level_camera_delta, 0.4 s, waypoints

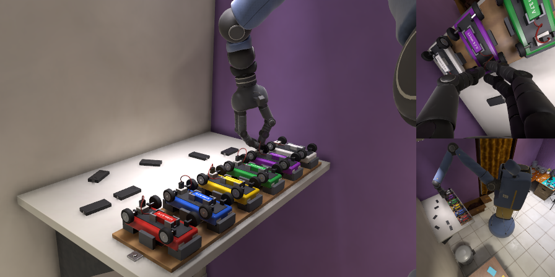R 162 338 1041, 25 97 5, -92 25 -29, 0, tips 0 -12 176, 15 11 178, -15 6 177. Base. Camera 1231, 1 31 95, 100 -3 0

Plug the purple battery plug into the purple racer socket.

R500505498500506501500t500504499i500497499m500501500 B500500500
